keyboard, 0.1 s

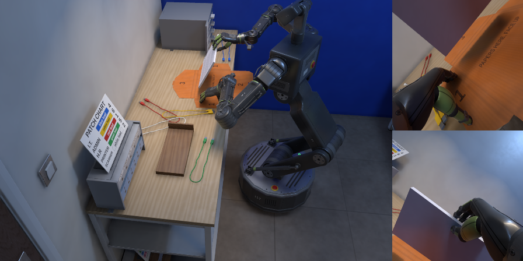R 76 1090 1844, -75 66 -1, -66 -75 -7, 6, tips 16 33 124, 25 55 125, 4 53 124, -12 51 119, -26 53 109. L 48 1337 1648, -3 100 2, 89 4 -45, 96, tips 15 13 123, 21 -106 124, 4 -106 125, -13 -107 122, -28 -104 102. Base. Camera 1351, -2 69 72, 100 4 0

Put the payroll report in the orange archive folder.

R> a9 f13 w3 q1 x6
